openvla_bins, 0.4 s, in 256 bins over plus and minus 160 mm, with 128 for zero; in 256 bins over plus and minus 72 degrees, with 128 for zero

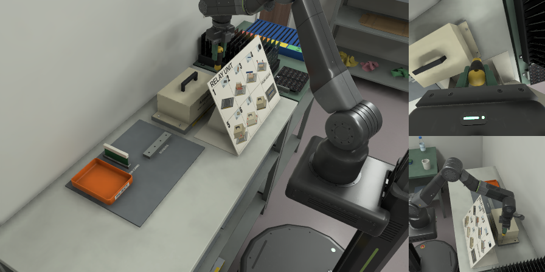R 57 -325 1447, -5 74 67, 76 -41 50, 31. Base. Camera 934, 5 -74 -68

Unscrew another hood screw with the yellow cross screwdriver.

129 127 128 123 187 182 51 128 128 128
